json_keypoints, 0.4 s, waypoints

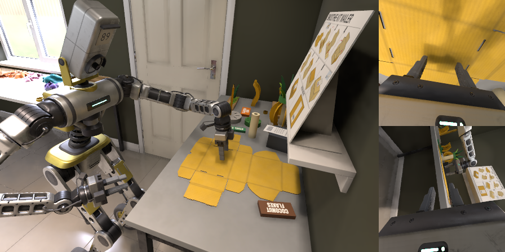R 296 -109 821, 55 84 0, 0 0 100, 34. L 590 220 850, 14 1 -99, -9 100 0, 70. Base. Camera 795 -565 1407, -39 79 -47, 89 45 2
{"right": {"points": [229.6, -209.5, 820.9, 295.7, -109.4, 793.7, 295.5, -109.2, 848.0]}, "left": {"points": [572.6, 218.6, 969.2, 585.4, 264.9, 850.4, 593.8, 175.7, 850.4]}, "base": [0.0, 0.0, 0.000]}

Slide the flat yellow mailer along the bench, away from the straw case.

{"right": {"points": [229.9, -209.4, 821.1, 295.9, -109.2, 793.8, 295.7, -109.0, 848.1]}, "left": {"points": [572.3, 217.9, 947.0, 585.0, 264.2, 828.3, 593.5, 175.1, 828.2]}, "base": [-0.1, 0.0, 0.000]}
